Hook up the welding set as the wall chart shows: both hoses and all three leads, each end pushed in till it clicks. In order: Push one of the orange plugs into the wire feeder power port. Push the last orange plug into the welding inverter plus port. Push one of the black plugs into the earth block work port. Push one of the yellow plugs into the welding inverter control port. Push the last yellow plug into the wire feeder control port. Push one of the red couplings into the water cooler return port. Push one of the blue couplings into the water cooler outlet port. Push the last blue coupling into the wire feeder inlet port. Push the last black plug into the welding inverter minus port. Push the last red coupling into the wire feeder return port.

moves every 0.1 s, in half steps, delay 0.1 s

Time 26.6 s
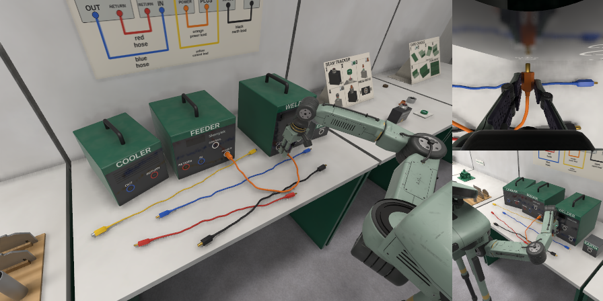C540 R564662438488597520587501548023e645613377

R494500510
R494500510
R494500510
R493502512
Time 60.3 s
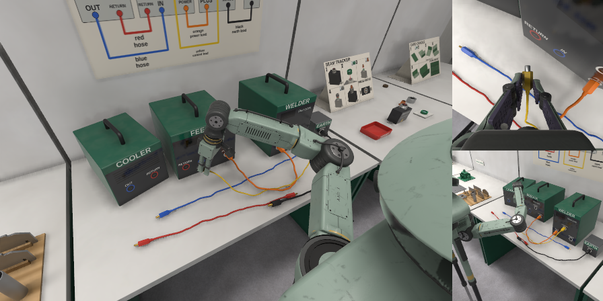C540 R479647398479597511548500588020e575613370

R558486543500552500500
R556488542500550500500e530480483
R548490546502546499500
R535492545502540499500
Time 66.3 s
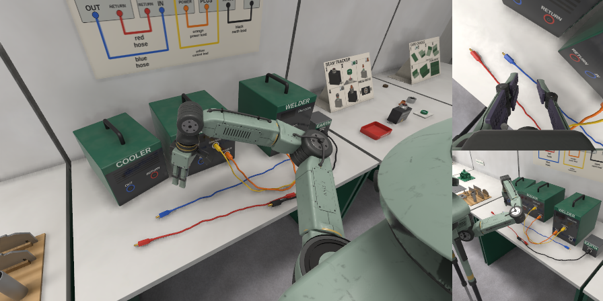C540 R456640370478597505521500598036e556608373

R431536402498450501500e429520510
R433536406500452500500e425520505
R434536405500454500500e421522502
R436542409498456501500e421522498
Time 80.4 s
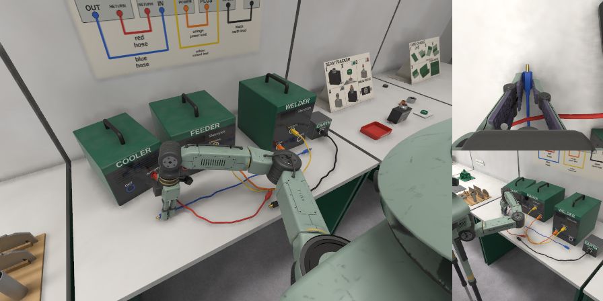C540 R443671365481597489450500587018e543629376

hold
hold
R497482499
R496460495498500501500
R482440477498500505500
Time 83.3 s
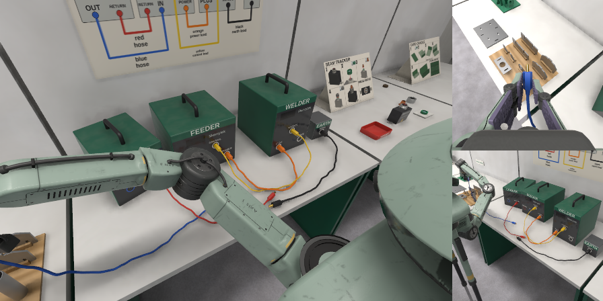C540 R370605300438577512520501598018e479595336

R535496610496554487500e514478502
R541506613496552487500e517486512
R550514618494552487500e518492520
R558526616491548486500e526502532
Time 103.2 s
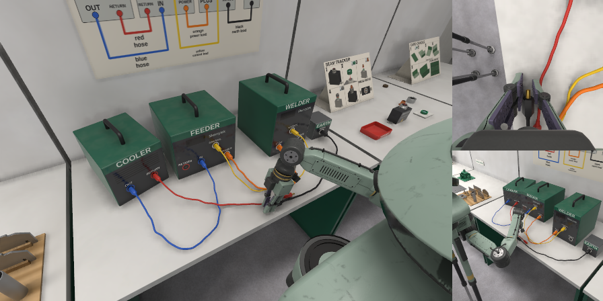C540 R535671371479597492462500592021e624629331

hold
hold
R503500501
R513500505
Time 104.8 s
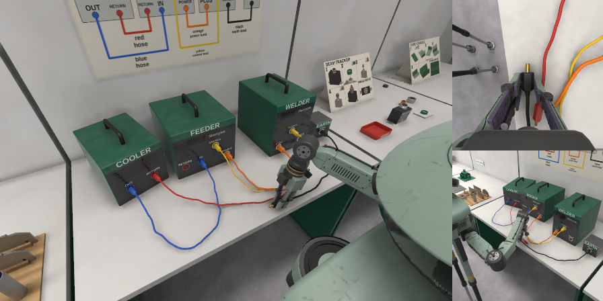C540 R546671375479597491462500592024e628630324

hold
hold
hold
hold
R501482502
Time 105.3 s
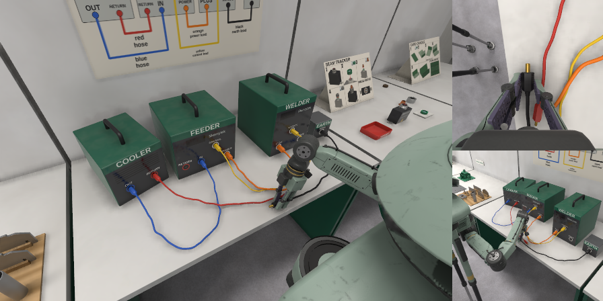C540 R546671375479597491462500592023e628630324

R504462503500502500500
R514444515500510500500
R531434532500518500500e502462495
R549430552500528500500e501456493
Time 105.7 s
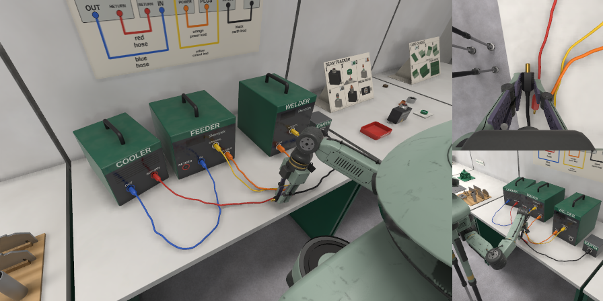C540 R548663378478597493466500594023e627627324

R566430568500538500500e500456491
R575440577500544500500e496462497
R577446583502546499500e494464501
R578454584501546497500e492466506
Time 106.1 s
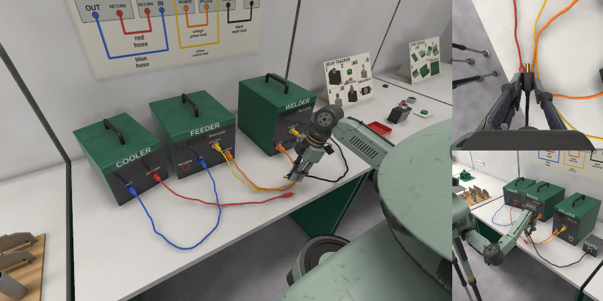C540 R565647394476597499498500600023e627616323

R580462588501546497500e487468515
R582470592502550499500e484470521
R582478592502552499500e481474525
R577488592501552497500e477480531
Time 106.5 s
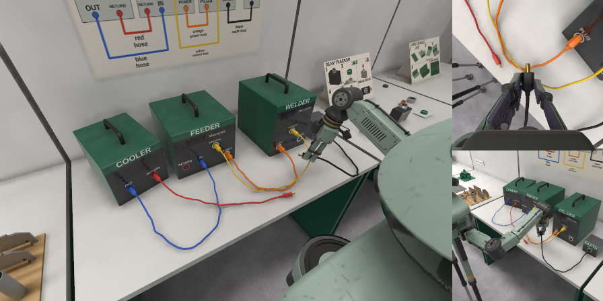C540 R580641411477597506528501596023e624611326

R573500592501552497500e474488539
R564518591503552496500e474496539
R555534587503554496500e474506539
R536558580502554499500e477518540
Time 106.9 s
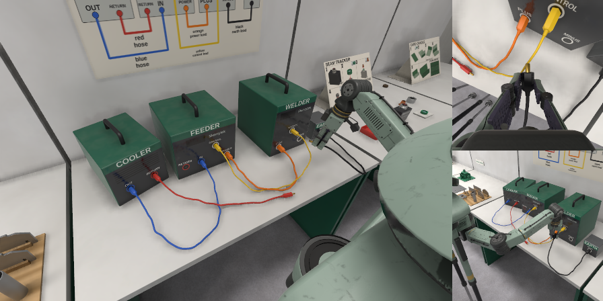C540 R594642429481597514561501579023e619609334

R520576575502550499500e480528536
R503580565503542496500e480530536
R487574557503534496500e479528535
R480550545502522499500
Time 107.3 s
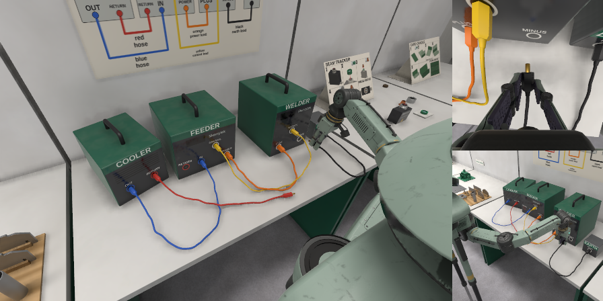C540 R597658445488597519585500552023e613615345

R482524535502510499500
R484510527
R486504522
R491500513
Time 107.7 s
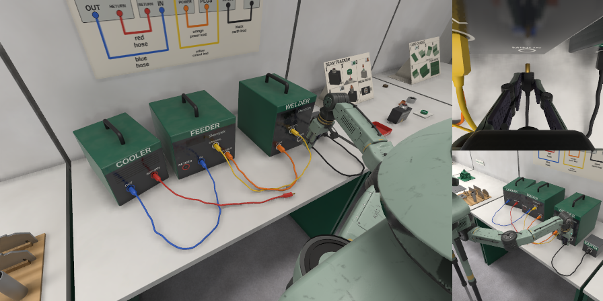C540 R594661451489597520588500548023e609616349

hold
hold
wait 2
R497502504498500501500
R495504507
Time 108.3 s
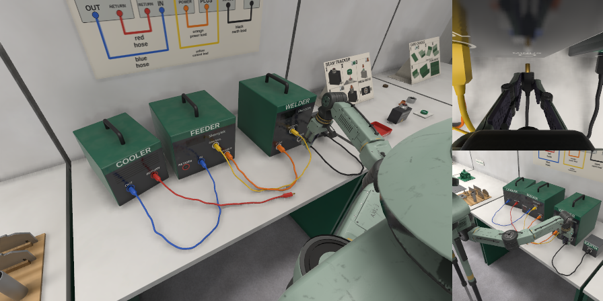C540 R593661452489597521588499548023e608616351

R494504510
R494500512
R494498512
R494500510
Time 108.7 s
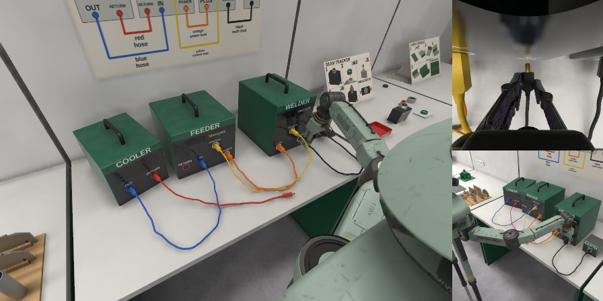C540 R592662454489597520588500548023e605617353

R494500510
R496500511
R494500510
R493502512
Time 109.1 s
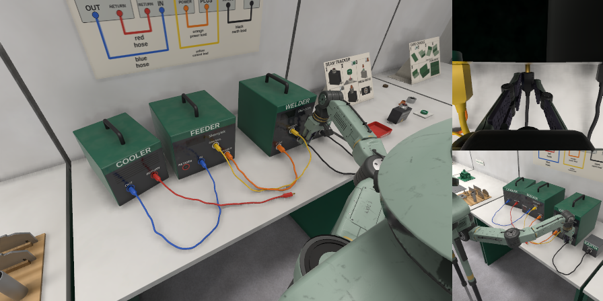C540 R591661456489597520588500548023e603617355

R493502512
R494502514
R494502512
R493502512
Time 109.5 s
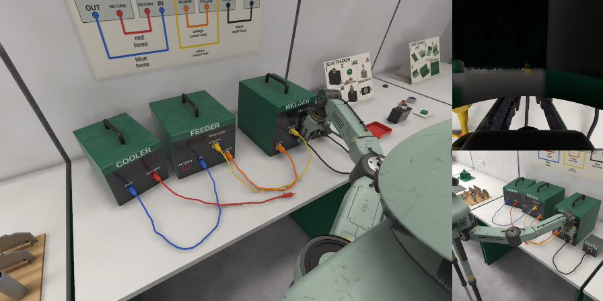C540 R590661458489597519588500548023e600617357

R492502515
R493502517
R491502518
R492502515
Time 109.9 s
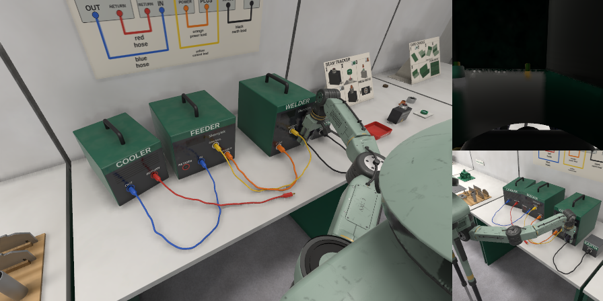C540 R590661459489598519587501549023e598617358

R501502502500500500500
R501502502503500501500
hold
hold
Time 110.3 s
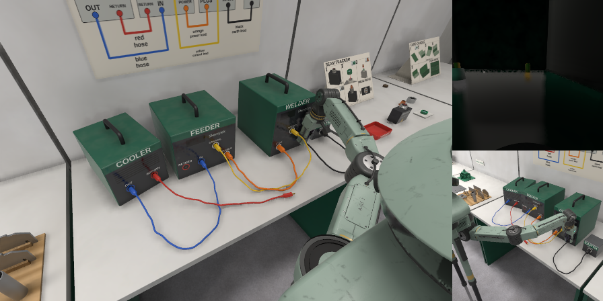C540 R590661459489598519587501549023e599617358

hold
hold
R500502500502502499500
R501502497
hold
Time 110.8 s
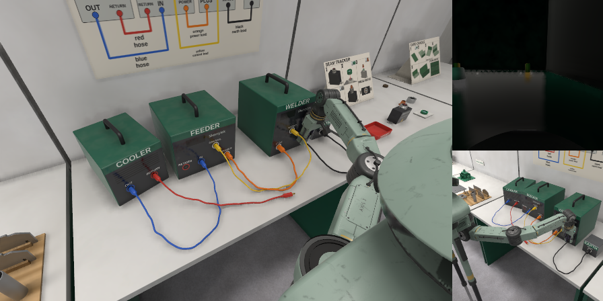C540 R590661459489597520588500548023e599617358

hold
R502502499498500501514
R502502499498500501513
hold
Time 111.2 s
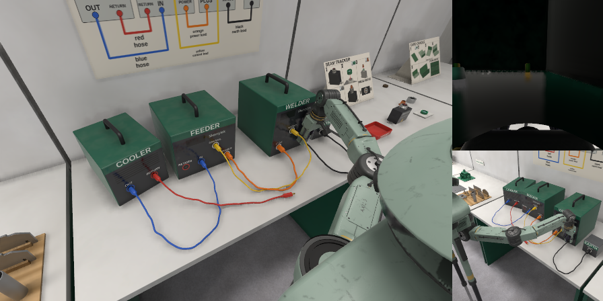C540 R590662459489597520588500548025e600617357

hold
hold
hold
R502496499
R502480495
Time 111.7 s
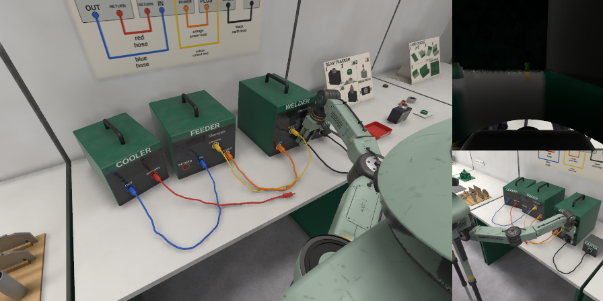C540 R590662459489597520588501548036e600617357

R506460490
R516436481500508500500
R526424472500518500500
R531434458500532500500e536460459
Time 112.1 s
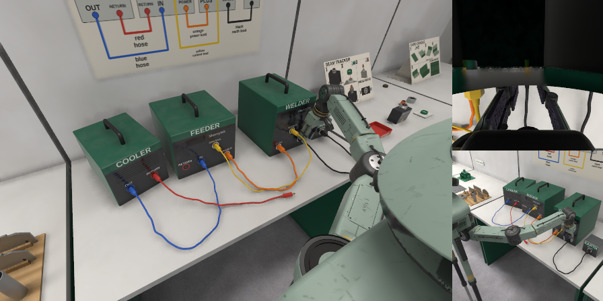C540 R592652456490597520590500544036e602612355

R531454445499544498500e549464445
R517476439499550498500e551474440
R502486435498552501500e548480439
R485494432498550501500e541480443
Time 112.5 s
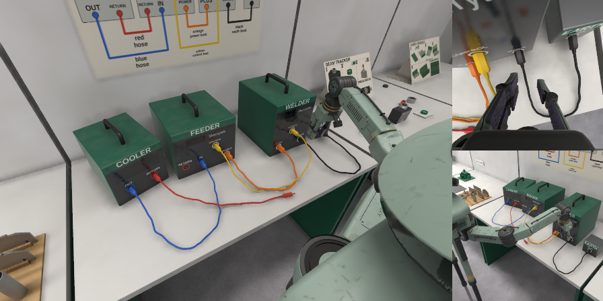C540 R597643446497597523598499518036e610607345

R473498426498552501500e534478446
R463502427498552501500e526476452
R458504427498552501500e519476457
R451506426498552501500e511472464
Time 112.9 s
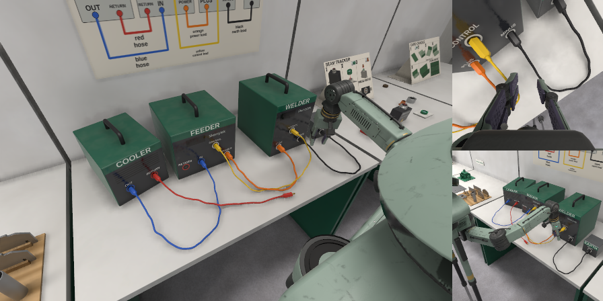C540 R592643431505597522598499481036e617602333

R446508424498552501500e509478472
R442510426498550501500e509500487
R440512427498552501500e505504493
R438516426498552501500e498492496
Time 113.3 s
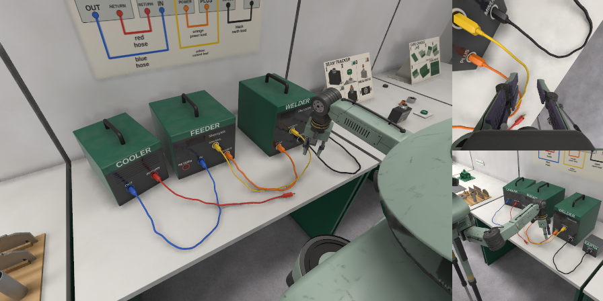C540 R582644415513597519584499446036e620598327

R437516428498552501500e492478497
R433520426498552501500e487474502
R433524426498552501500e489494514
R434530427498550501500e492516526
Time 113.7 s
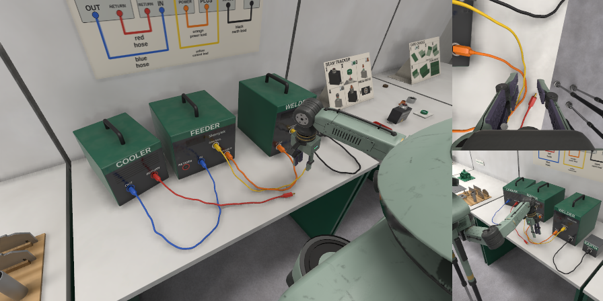C540 R567648397520597512554500416036e618595327

R438536435499546503500e489512528
R452538452499534503500
R472536474498520501500
R489532490498510501500
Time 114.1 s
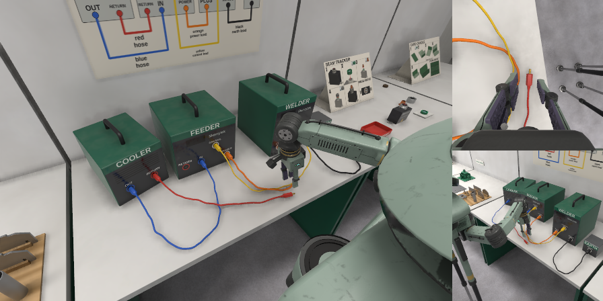C540 R556654386522597507529500404036e617596330

R496526495
R499514498
hold
hold
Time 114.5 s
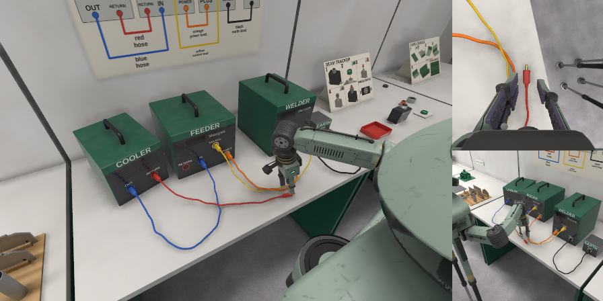C540 R555660385522597505525499403036e617598332

R499504503500500500492
R499510503
R499520503
R501526502501500502500
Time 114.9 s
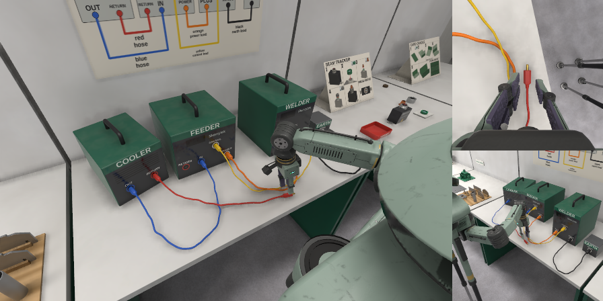C540 R555662385522597505525499403028e617599333

R501532502
R501534502
R500532500e500508504
R500526500
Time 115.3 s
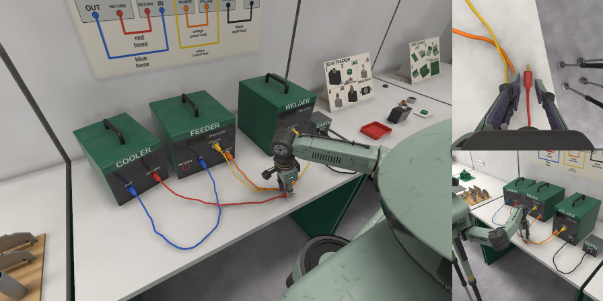C540 R555668385522597505525500403028e617602333

R500518500
R500512500
hold
hold
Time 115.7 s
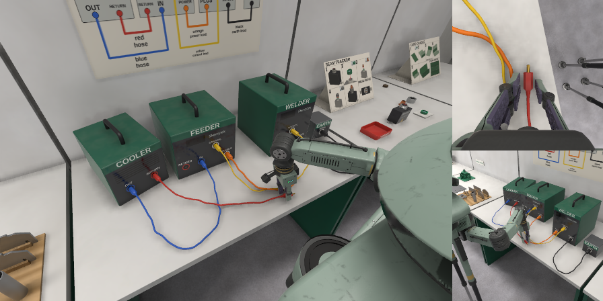C540 R555671385522597506525500403028e618603334

R500502500500500500472
hold
hold
hold
hold
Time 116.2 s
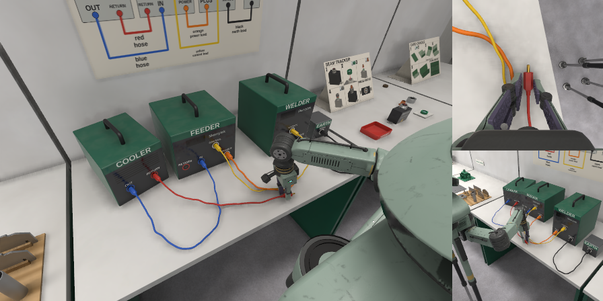C540 R555671385522597506525501403018e618603334

hold
hold
hold
R499482498
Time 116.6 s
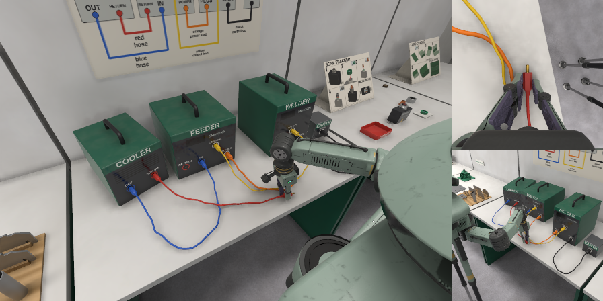C540 R555672385522597506525500403018e618603334

R495462498500496500500
R478440500500486500500
R458432496497476499500
R435432494499462498500e466466525
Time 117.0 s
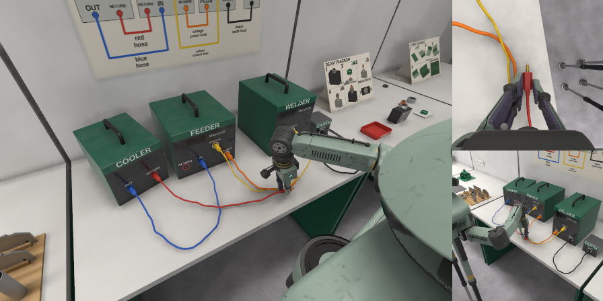C540 R552662385521598507531500405018e617600333

R416438492500452500500e459470535
R412448491500448500500e456480541
R410456492498446501500e455488544
R411466494498448501500e453492545
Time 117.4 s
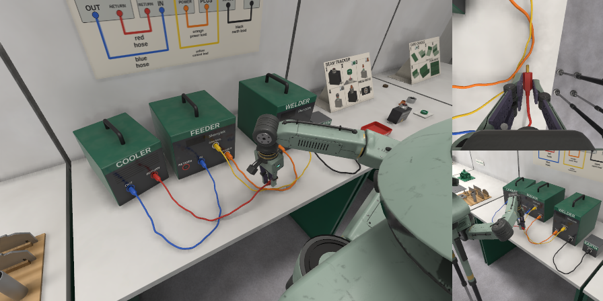C540 R535650383518597514562499421017e609594340

R409472495501448502500e450496544
R410478497501448502500e448500545
R413486500500448500500e448504545
R412494502500448500500e446506544
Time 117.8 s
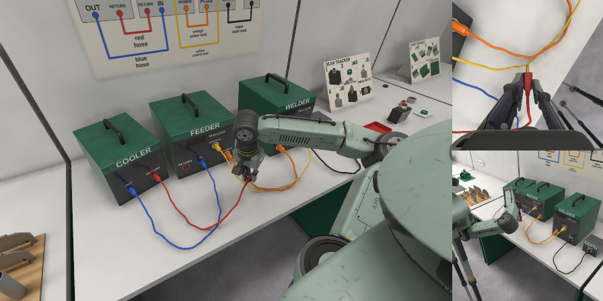C540 R516644382512597519587499450017e598593350

R411500505499448503500e445512542
R411506509499448503500e444516540
R412512511501446502500
R414522515501448502500
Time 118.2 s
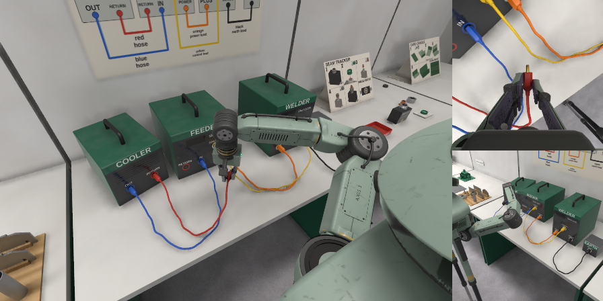C540 R497645384504598521599499487017e585595359

R414528519501448502500
R414536524501448502500
R415540525501448502500e441532530
R417544531501452502500e442532528
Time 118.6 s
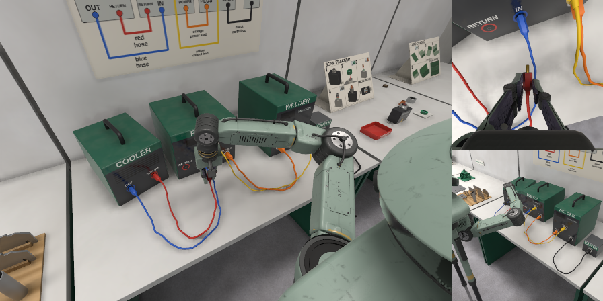C540 R479651388495598521597500524017e573602367

R424542536501458502500e447534523
R445532538501472502500e457528516
R462518536501486502500
R477504531
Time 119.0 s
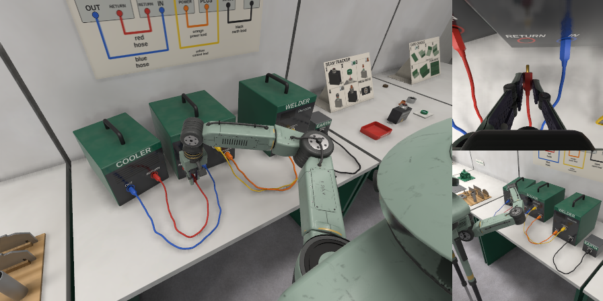C540 R465659396490598519587500549017e561608372

R486500522501498502500
R495500513
R498500505
hold
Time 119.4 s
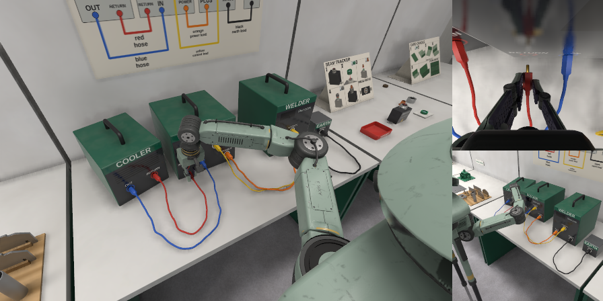C540 R462659400489598519587501550017e558610373

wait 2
R500498504502500499500
R497496508
R495498509502502499500
R494500510
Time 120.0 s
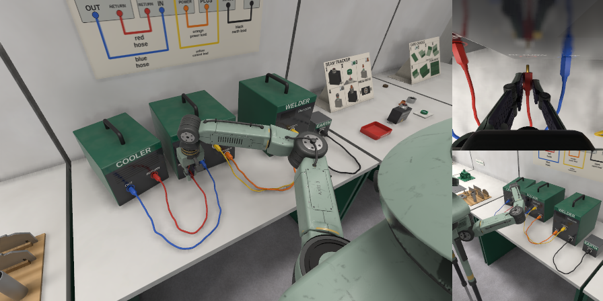C540 R462659401489597520587500550017e557609373

R494500512
R494500512
R495500509
R495500509
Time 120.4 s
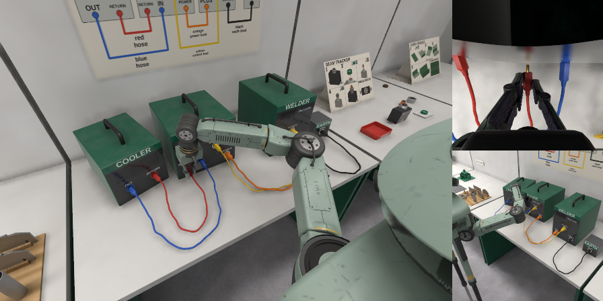C540 R461659403489597520587499549017e555610374

R494500510
R494500510
R494500512
R493500512
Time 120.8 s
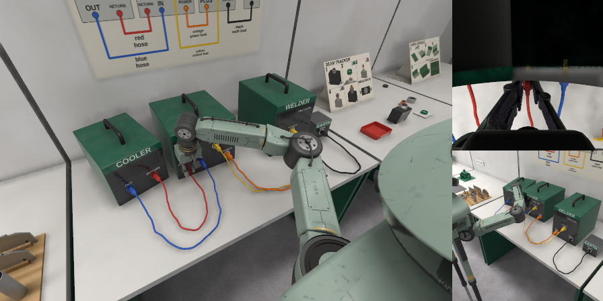C540 R459658404489597520587499549017e554610374

R494500512
R494500512
R493500512e497494499
R494500514
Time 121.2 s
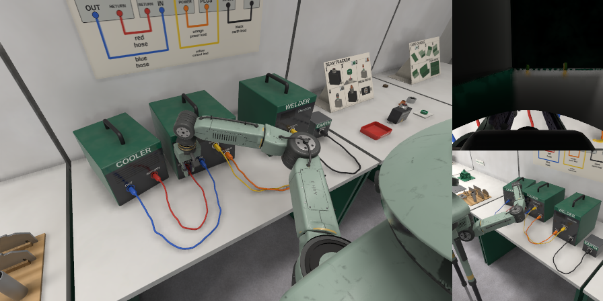C540 R459658406490598519587499549017e552610374

R493500512
R493500512
R500502500500500500500
R501502502501500502500
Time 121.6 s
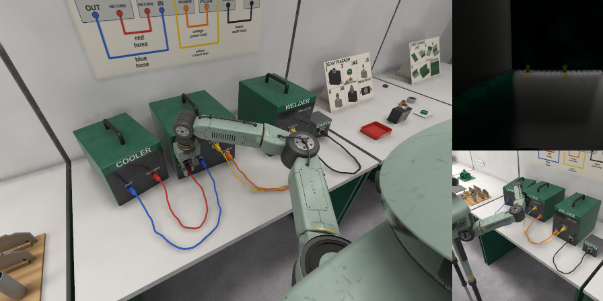C540 R458658407490598519587499549017e551610374

hold
hold
hold
hold
R500500500503500501500
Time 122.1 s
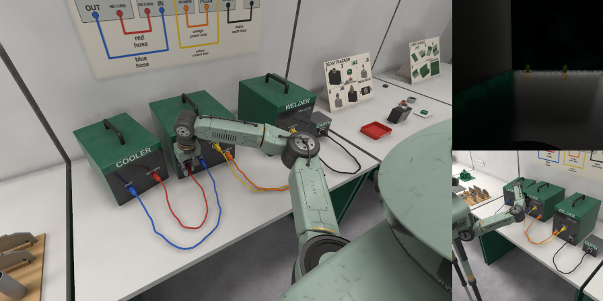C540 R458658407489598519587500550017e552610374

R501500497
hold
hold
R502500499500500500519
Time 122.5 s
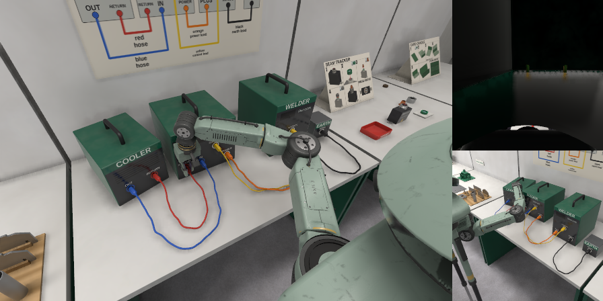C540 R458659406489597520587499550017e553610374

hold
R502500499
hold
hold
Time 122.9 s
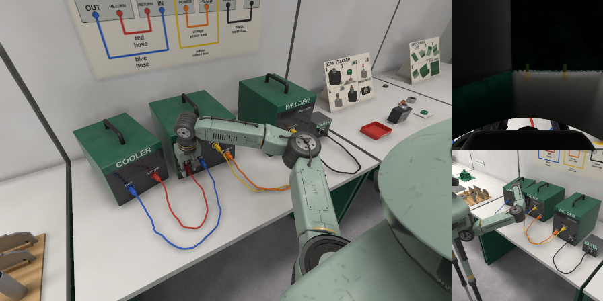C540 R459659406489597521587499550037e553610374

hold
R499496498
R502480495
R506460490
R512436479e506464490
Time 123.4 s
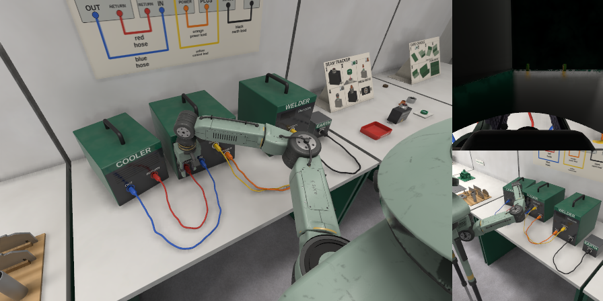C540 R459657406489597520587499550037e553609374

R518416465e515454486
R531416441e532454483
R544428421497500499540e544460481
R553442408497500499540e551464478
